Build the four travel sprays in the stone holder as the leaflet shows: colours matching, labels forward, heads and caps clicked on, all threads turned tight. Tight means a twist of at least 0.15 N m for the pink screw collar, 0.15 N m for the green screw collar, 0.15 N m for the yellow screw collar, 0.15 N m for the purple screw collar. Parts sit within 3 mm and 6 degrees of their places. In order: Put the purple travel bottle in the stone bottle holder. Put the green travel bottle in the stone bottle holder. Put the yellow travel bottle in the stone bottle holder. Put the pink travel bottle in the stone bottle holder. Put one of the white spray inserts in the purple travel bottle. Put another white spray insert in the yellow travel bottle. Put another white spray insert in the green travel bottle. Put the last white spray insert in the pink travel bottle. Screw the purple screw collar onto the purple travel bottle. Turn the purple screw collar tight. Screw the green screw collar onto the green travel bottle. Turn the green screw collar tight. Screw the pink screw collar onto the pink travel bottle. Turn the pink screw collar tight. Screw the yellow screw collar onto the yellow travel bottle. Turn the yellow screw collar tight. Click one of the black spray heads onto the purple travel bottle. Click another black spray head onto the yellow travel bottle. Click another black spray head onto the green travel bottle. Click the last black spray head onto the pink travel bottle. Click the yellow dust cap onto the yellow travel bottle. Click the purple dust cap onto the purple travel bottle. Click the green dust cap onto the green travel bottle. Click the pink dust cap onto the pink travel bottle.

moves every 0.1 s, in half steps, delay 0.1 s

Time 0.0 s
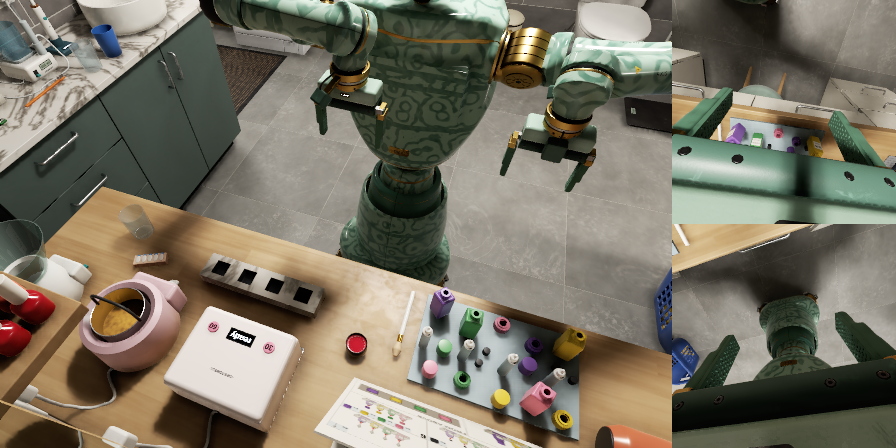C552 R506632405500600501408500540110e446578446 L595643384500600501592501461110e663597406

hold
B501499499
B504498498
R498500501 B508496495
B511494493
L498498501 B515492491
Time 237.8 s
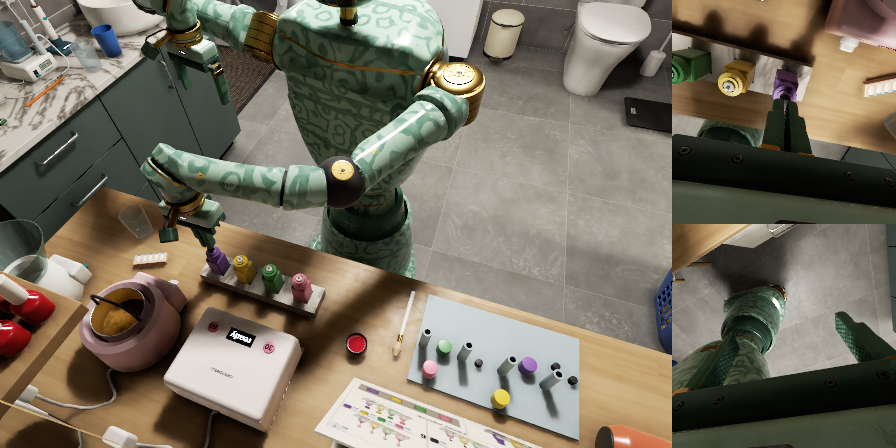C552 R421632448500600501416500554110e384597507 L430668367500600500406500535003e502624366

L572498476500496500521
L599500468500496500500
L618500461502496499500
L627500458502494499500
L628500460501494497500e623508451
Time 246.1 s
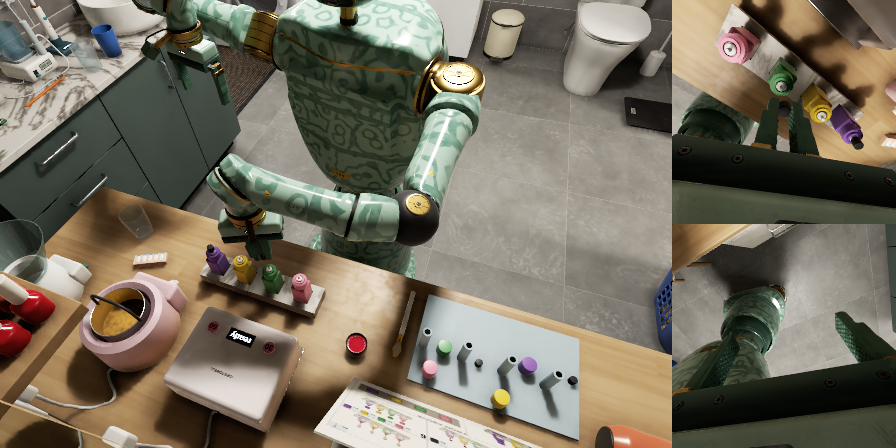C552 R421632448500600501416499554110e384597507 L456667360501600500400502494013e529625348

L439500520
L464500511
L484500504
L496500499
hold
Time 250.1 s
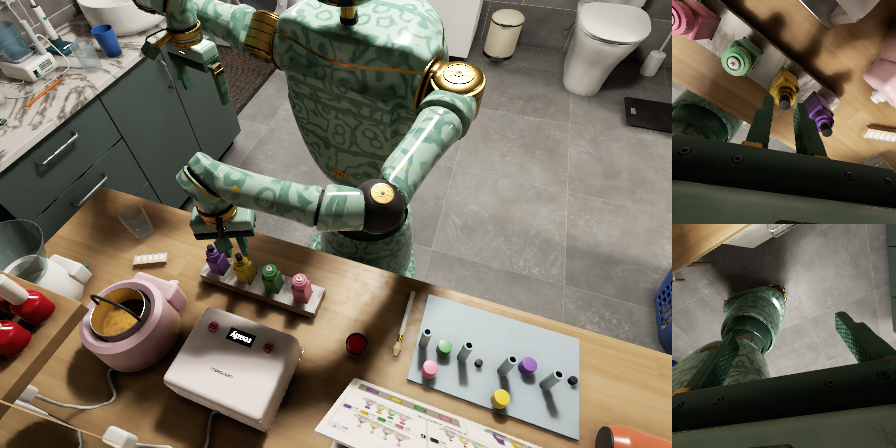C552 R421632448500600501416500554110e384597507 L445669362500600500400500494024e516625355

hold
L501498502
hold
hold
L500504500
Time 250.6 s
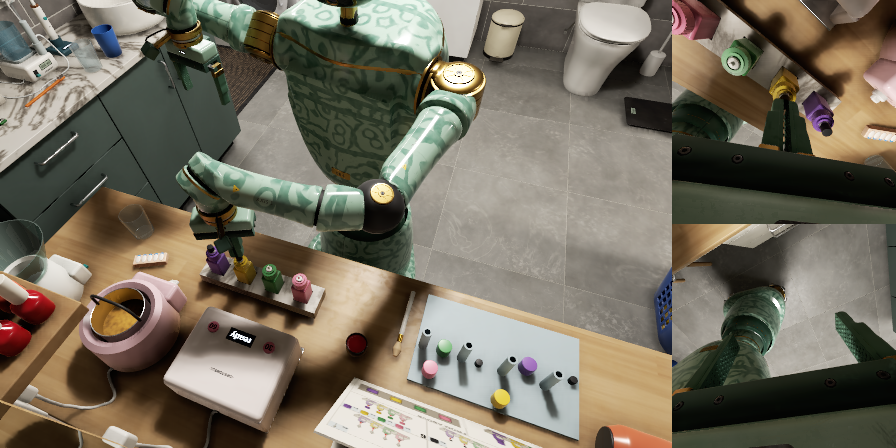C552 R421632448500600501416500554110e384597507 L445669362500600500400500494004e516625355

L500508500
L501510502
L503506501
L502502499
hold
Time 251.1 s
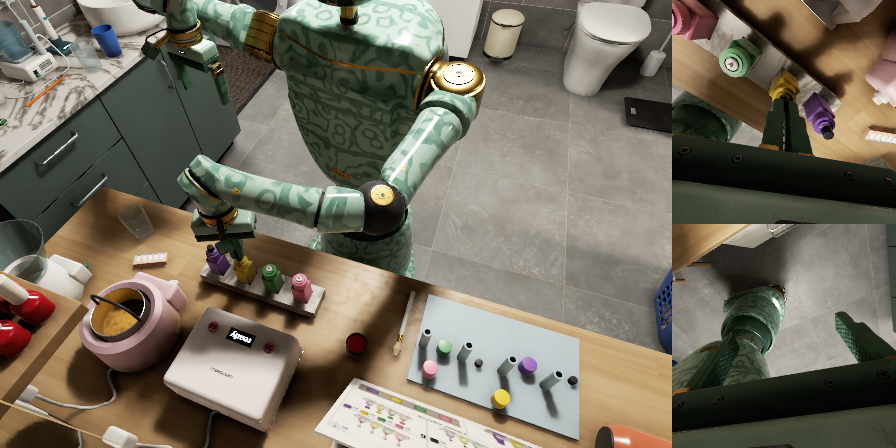C552 R421632448500600501416500554110e384597507 L445670362500600500400500494004e516626355

hold
L500508500
L500514500
L502518499
L502522499
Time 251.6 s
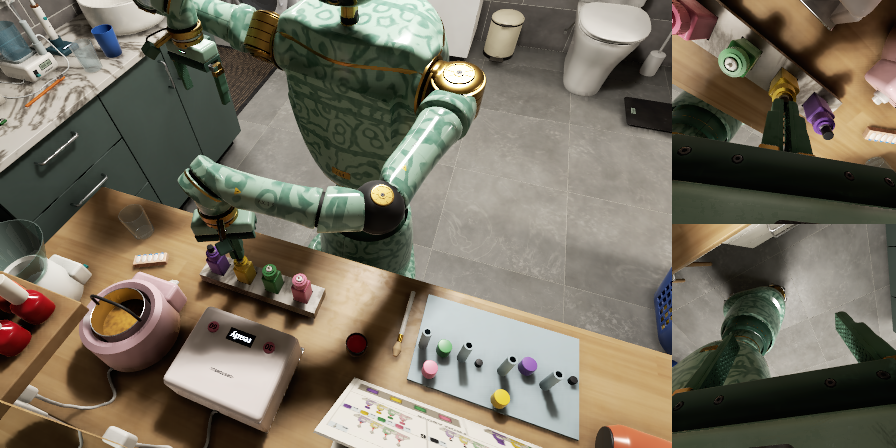C552 R422632448500600501416500554110e384597507 L445671362500600500400500494004e516627355

hold
hold
L502512499
L502504499
hold
hold
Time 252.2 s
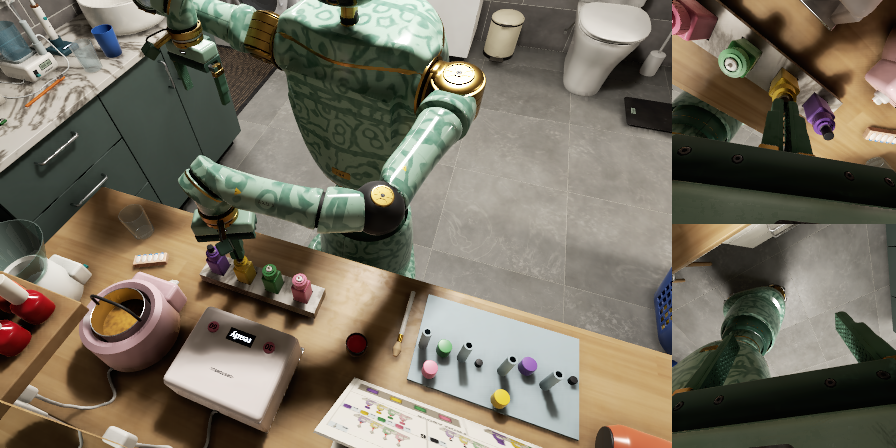C552 R421632448500600501416500554110e384597507 L445671362500600500400500494004e516627355

hold
hold
L500492500
L502482499
L508482499
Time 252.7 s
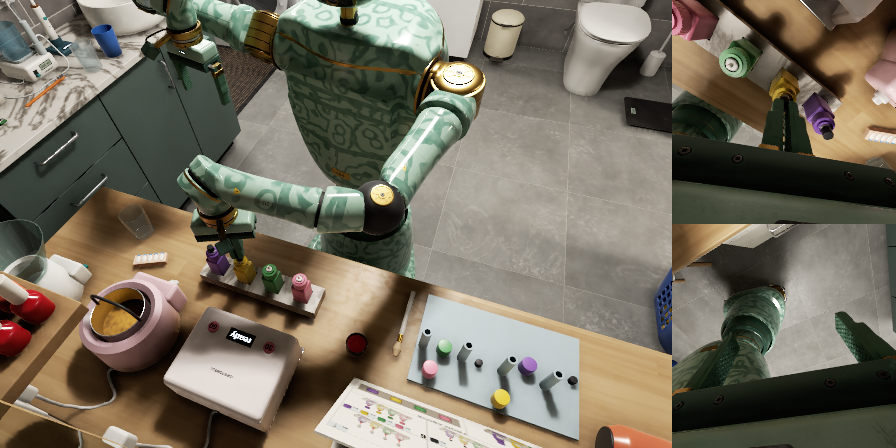C552 R421632448500600501416500554110e384597507 L445669362500600500400500494004e516625354

L518490496500498500500
L539496484500496500500
L561498474500494500520
L585500465500492500500
L604500458500490500500e603508461
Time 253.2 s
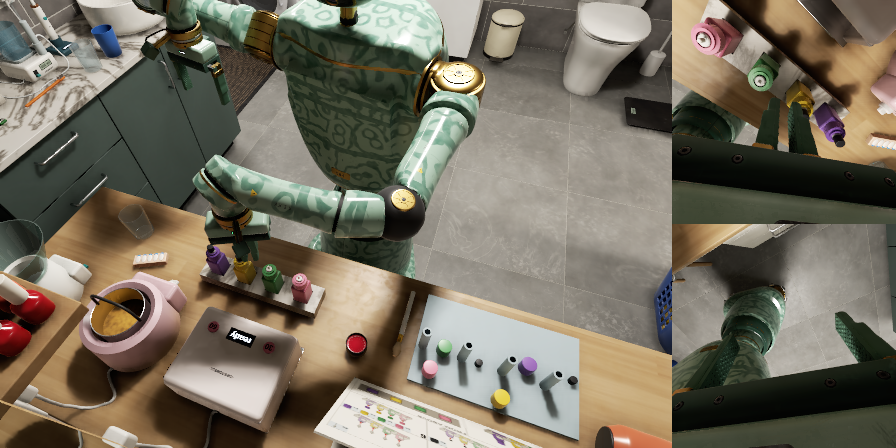C552 R421632448500600501416500554110e384597507 L458668356500600500401500489024e529625348

L615500454500486500500e613508465
L619500452501484497500e616502475
L620500454501482497500
L620500454502480499500
L619500452502478499500
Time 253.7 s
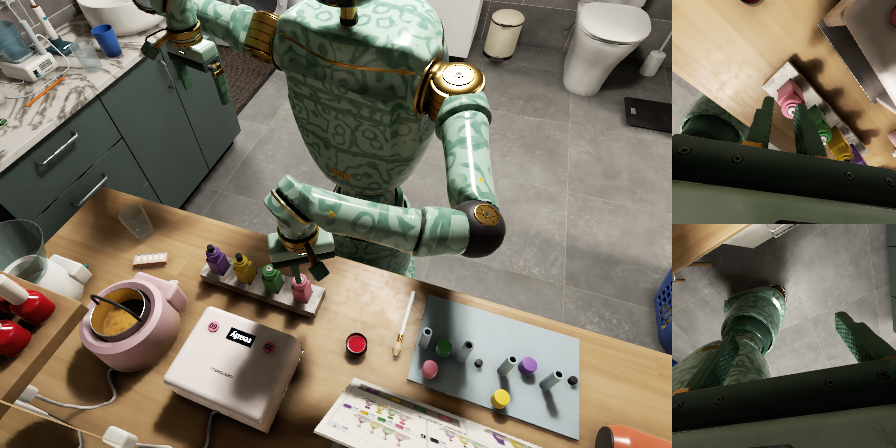C552 R421632448500600501416500554110e384597507 L486668345499600500403499476024e554626342

L619500452499476498500
L619500452499474498500
L619498452501474497500
L619498452501476497500
L620500454499478498500
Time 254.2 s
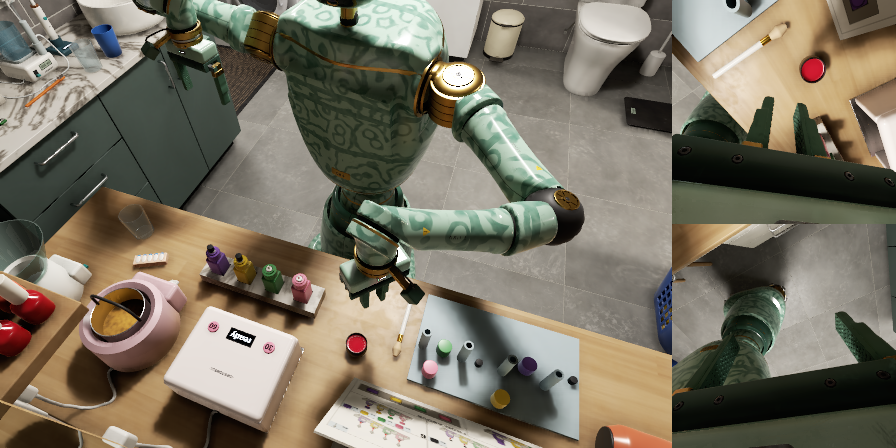C552 R421632448500600501416500554110e384597507 L520668331500600500412500453024e590624348

L620500454500480500500
L619500452500482500500
L619502452501484497500
L616504456499488498500
L601522461499490498500
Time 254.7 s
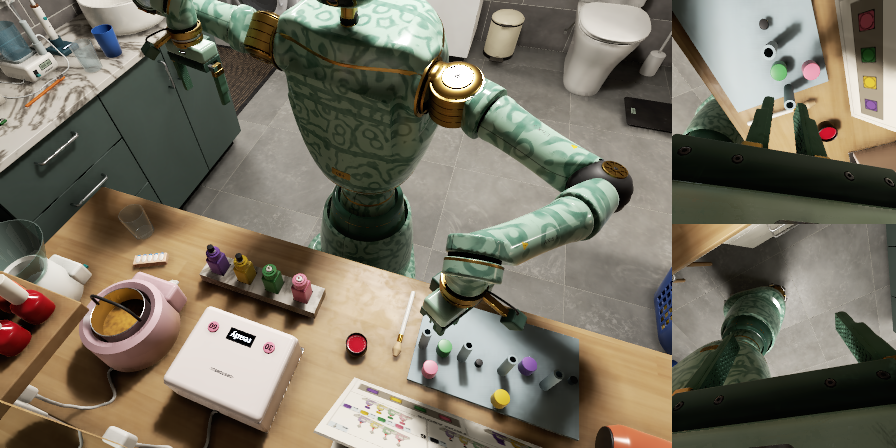C552 R421632448500600501416500554110e384597507 L549668319500600500420500440024e607622358

L582538468499492498500
L558540477499494498500
L536532487
L517518494
hold
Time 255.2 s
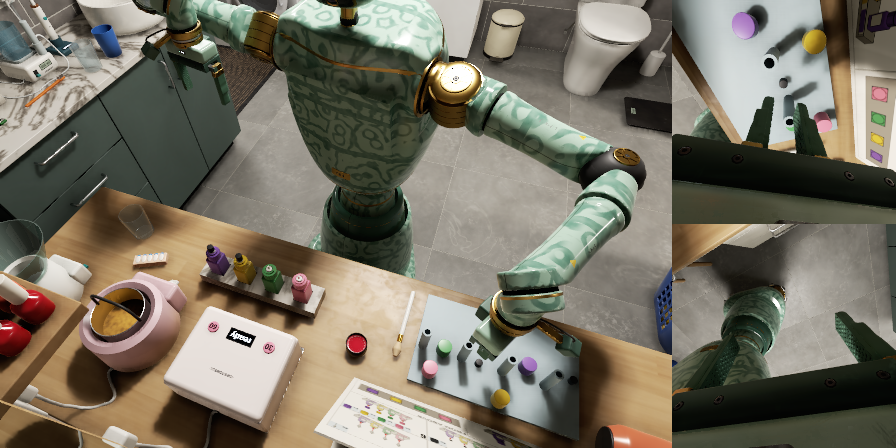C552 R421632448500600501416500554110e384597507 L566677312500600500423500436024e614621365

L500500500
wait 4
L498500501
hold
hold
hold
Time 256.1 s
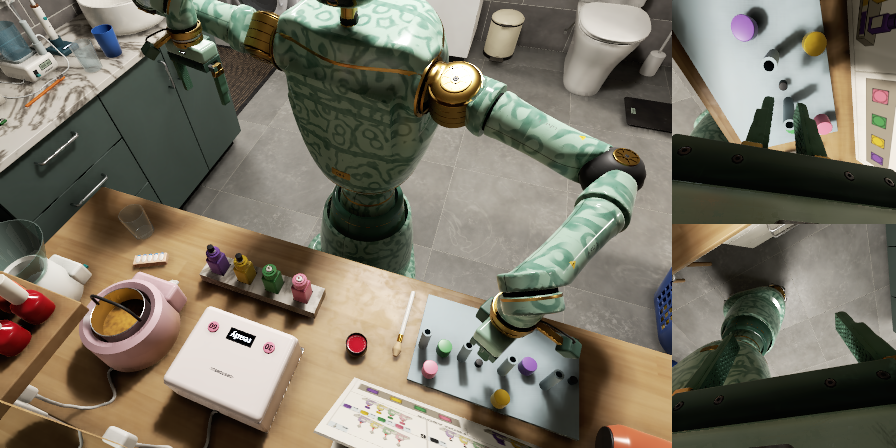C552 R421632448500600501416499554110e384597507 L565677312500600500423500436024e614621365

L499508504
L499522504
L501542504
L501558502
L500564500
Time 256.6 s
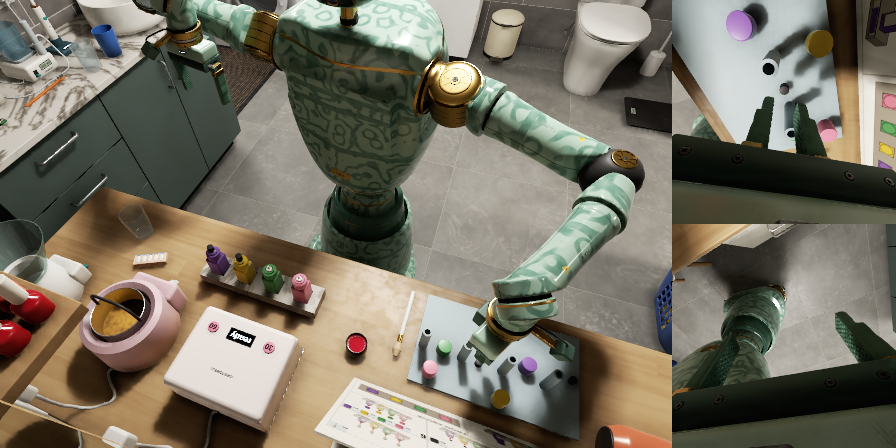C552 R421632448500600501416500554110e384597507 L565684313500600500423500436024e615622365

L500562500
L503546501
L501528502
L500512500
L500504500
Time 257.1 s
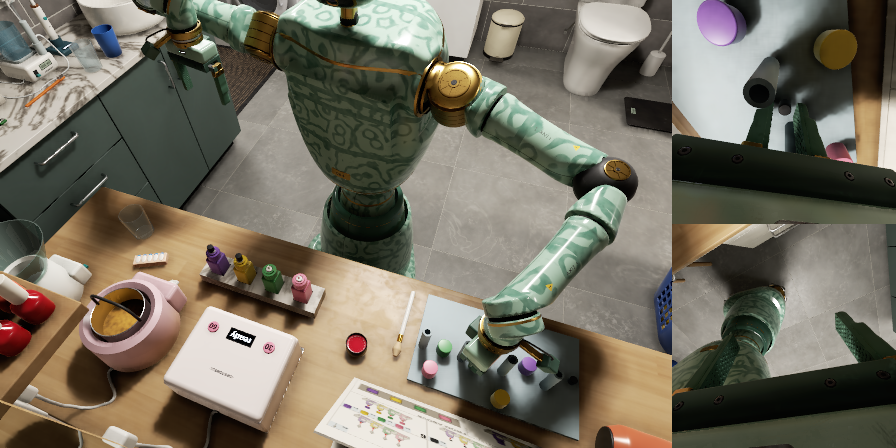C552 R421632448500600501416500554110e384597507 L565697313500600500423500436024e613625364

hold
L501498502500500500476
hold
L500498500
hold
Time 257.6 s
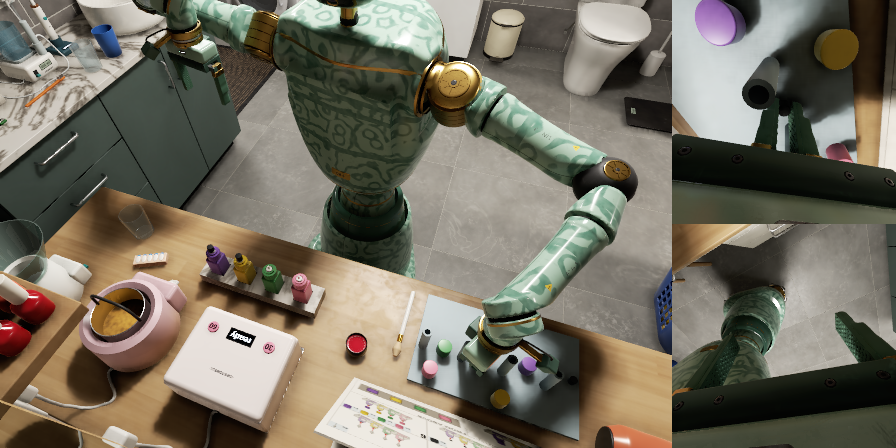C552 R421632448500600501416500554110e384597507 L565697313500600500423500436013e613625364

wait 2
L500482500
L500460500
L500432500
L499412503
L497402503
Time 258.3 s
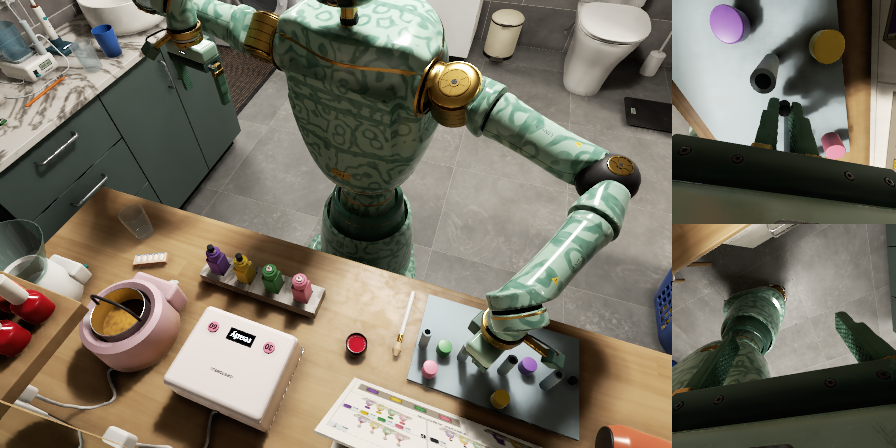C552 R421632448500600501416499554110e384597507 L565686312500600499423500436013e615622365

L489406506
L471430513
L446456522
L420480531
L402494540
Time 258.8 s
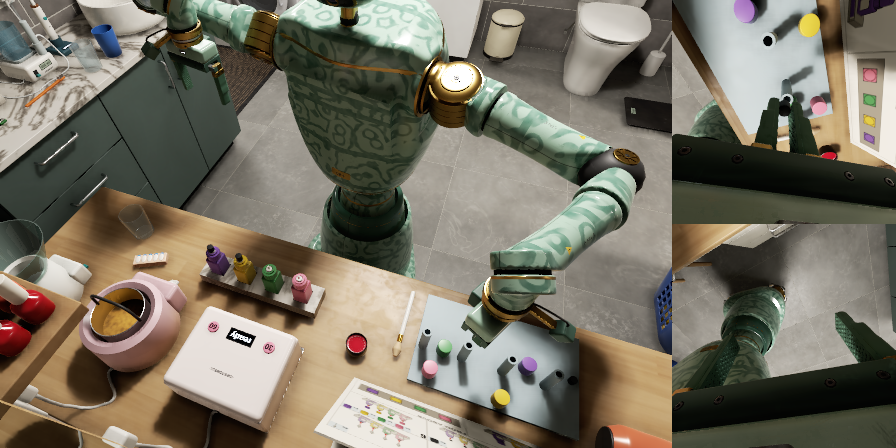C552 R421632448500600501416499554110e384597507 L559668315500600500423500436013e613621363

L389500547501500502500e449508459
L384498549
L384498549
L384500551
L384500549
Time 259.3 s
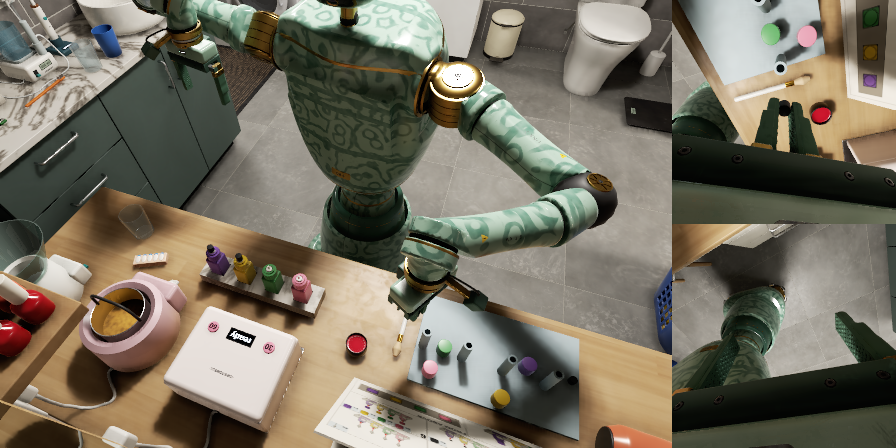C552 R421632448500600501416499554110e384597507 L527668329500600500423500436013e592624349

L384498549
L384498551
L384500551
L384500549
L384498549
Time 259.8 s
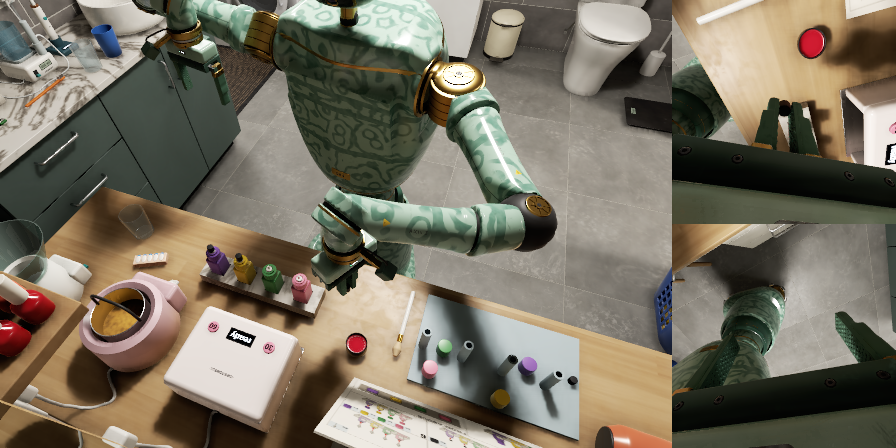C552 R421632448500600501416499554110e384597507 L495668342501600500423501436013e563623342

L384498549499500503500
L387500547
L401500543e401504519
L417498536e418506521
L443498525
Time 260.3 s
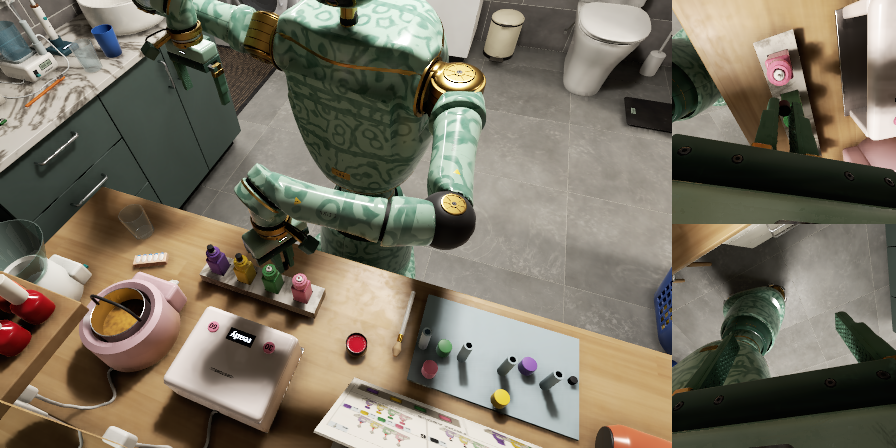C552 R421632448500600501416499554110e384597507 L466668355501600500423501436013e535622345

L464500513
L485500505
hold
L502498499
hold
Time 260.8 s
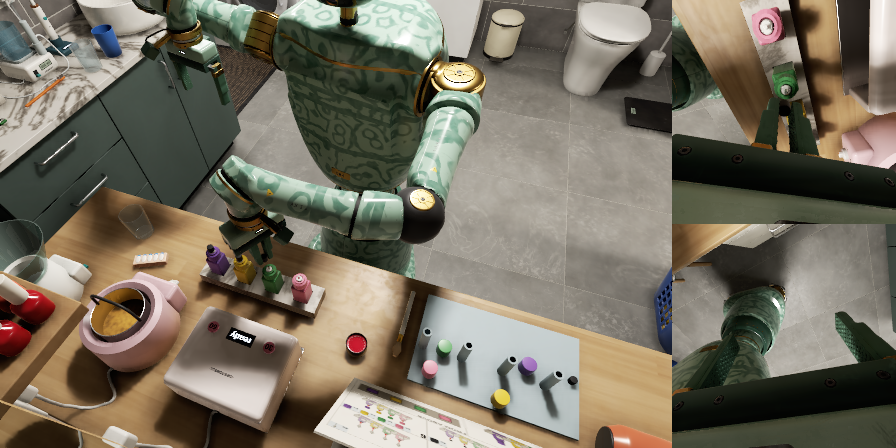C552 R421632448500600501416499554110e384597507 L460668357500600500423500436013e531622347

hold
hold
hold
L502498499
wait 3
L505506496
L507510491
L506512494
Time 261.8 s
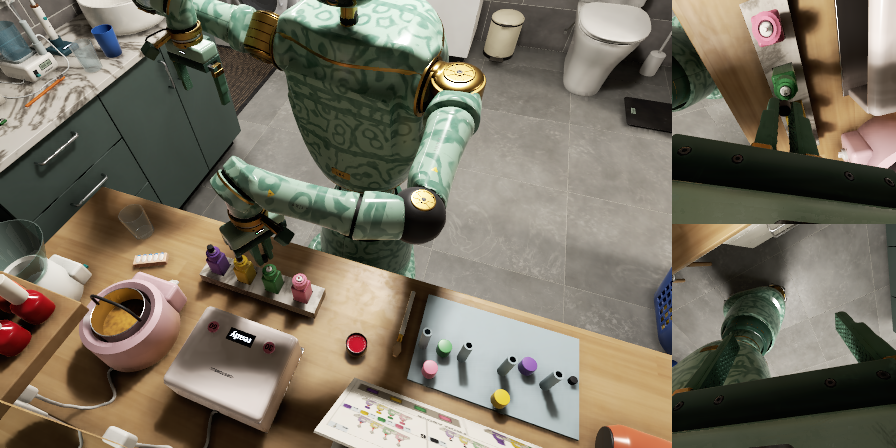C552 R421632448500600501416500554110e384597507 L460668357500600500423500436013e531622346

L505512496
L502510499
L500506500
L501504502
L501504502
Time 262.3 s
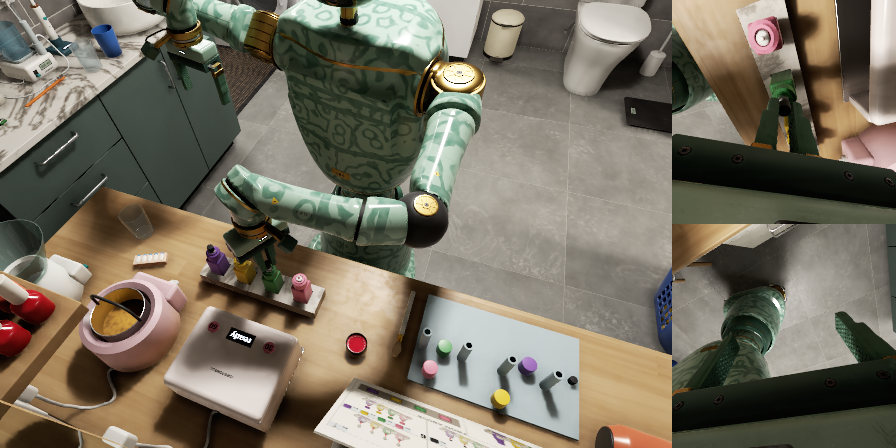C552 R421632448500600501416500554110e384597507 L461671355500600500423500436013e532625346

L501504502
L500504500
hold
hold
hold
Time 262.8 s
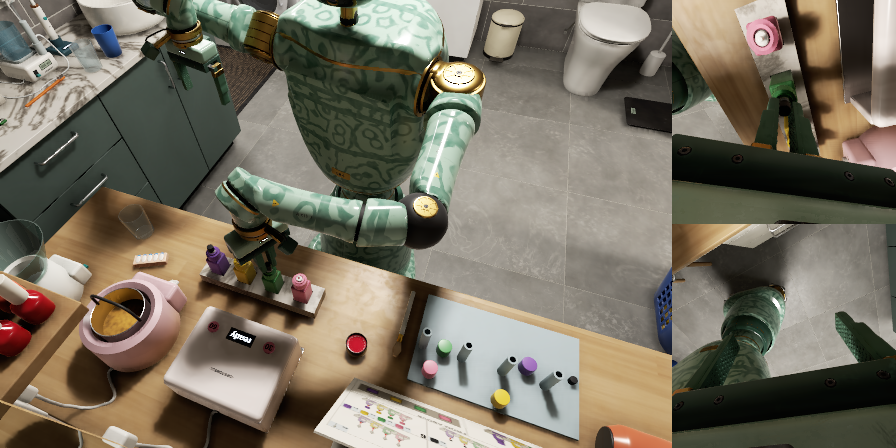C552 R421632448500600501416500554110e384597507 L461672356500600500423500436013e532625346

L501502502
L501502502500500500511
hold
L502500499
hold
L501498502
L501488502
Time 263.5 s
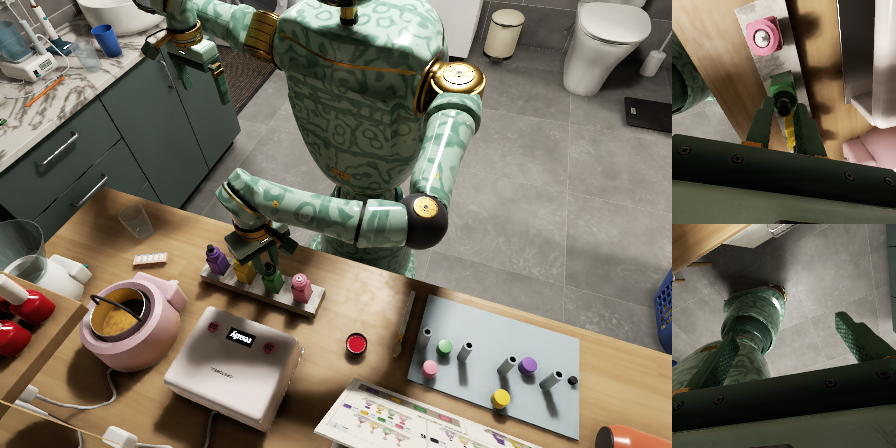C552 R421632448500600501416500554110e384597507 L461673356500600500423500436024e532626346

L502480499
L502482499
L500488500
L500494500
hold
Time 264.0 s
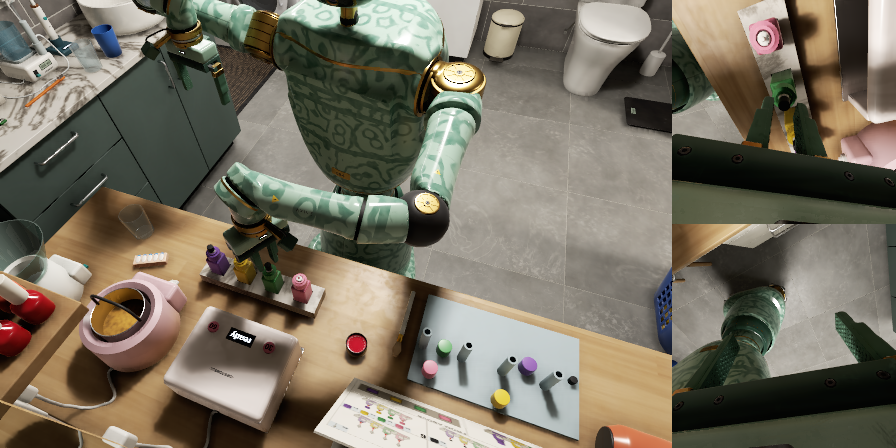C552 R421632448500600501416500554110e384597507 L461669355500600500423500436024e532623346

hold
L502500499500500500483
hold
L501498502
L501498502
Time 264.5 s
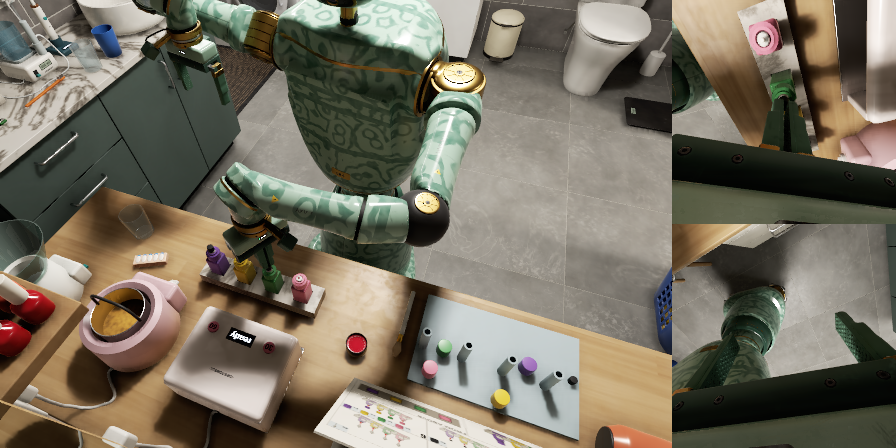C552 R421632448500600501416500554110e384597507 L461669355500600500423500436003e532623346

L501502502
L500506500
L500508500
L501508502
L501506502
hold
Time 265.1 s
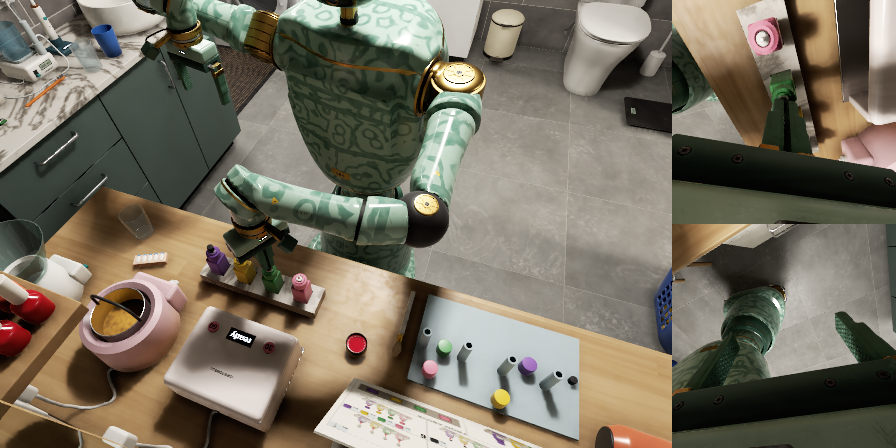C552 R421632448500600501416500554110e384597507 L461671355500600500423500436003e532624346

hold
L500510500
L502514499
L503518501
L500522500
hold
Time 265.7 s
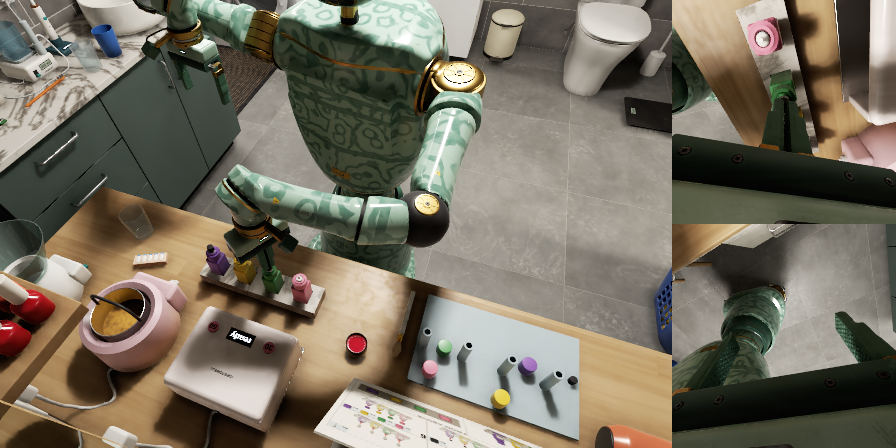C552 R422632448500600501416500554110e384597507 L461671355499600500423499436003e532624346

L503520501
L503512501
L502506499
L500504500
hold
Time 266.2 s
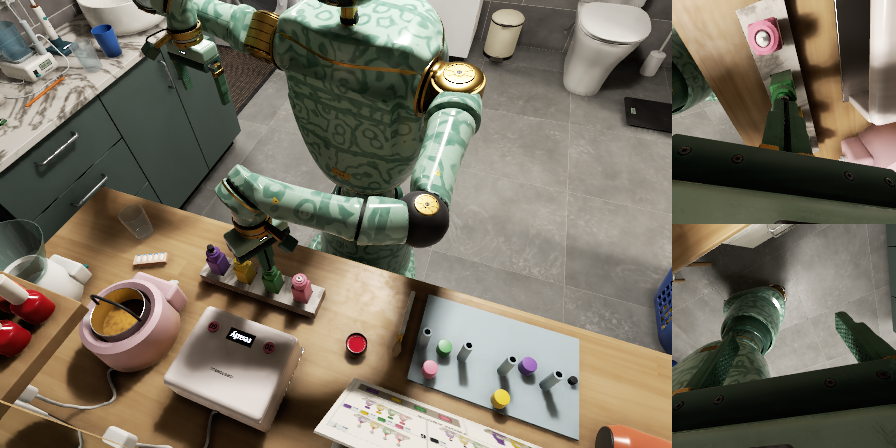C552 R421632448500600501416500554110e384597507 L461671355500600500423500436003e532624346

hold
L501492502
L503482501
L509482497
L523492494
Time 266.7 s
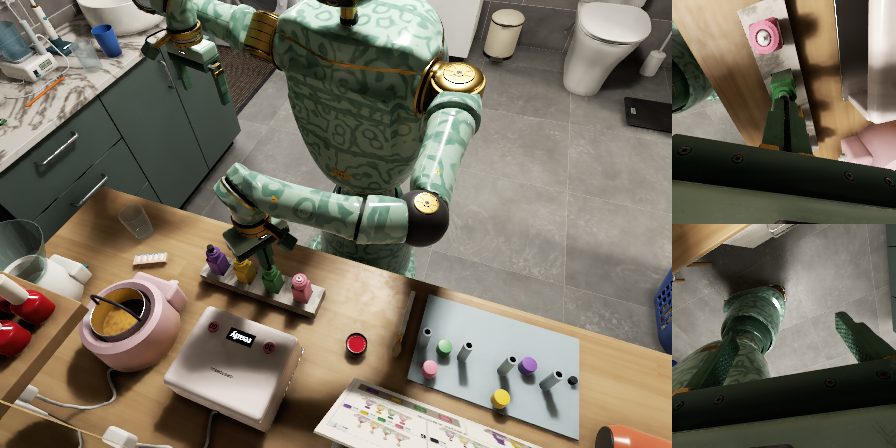C552 R421632448500600501416500554110e384597507 L461669355500600500423500436003e533622346

L550496484500502500500
L573498473500502500520
L600500464500504500500e596510482
L617500460e615512488
L627500458501506497500
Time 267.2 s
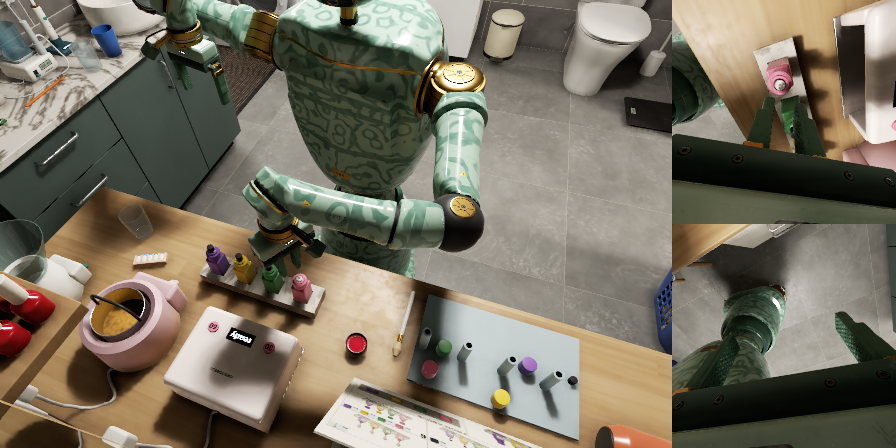C552 R421632448500600501416500554110e384597507 L477668350499600500422499438023e548623342

L629498457501508497500
L629500457501508497500
L628500455499508498500
L628502455499510498500
L629500457501510497500
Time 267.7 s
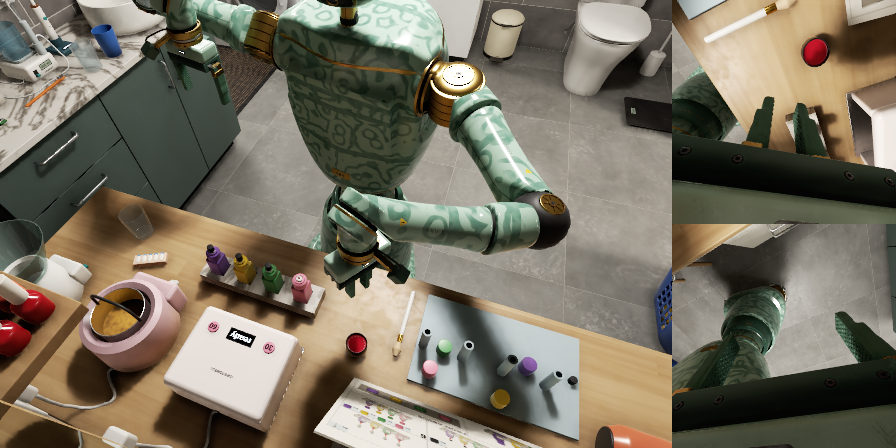C552 R421632448500600501416500554110e384597507 L514668337499600499417499444023e588624348

L629500457502510499500
L629500457502512499500
L629500457499512498500
L628498455499512498500
L628498455499510498500
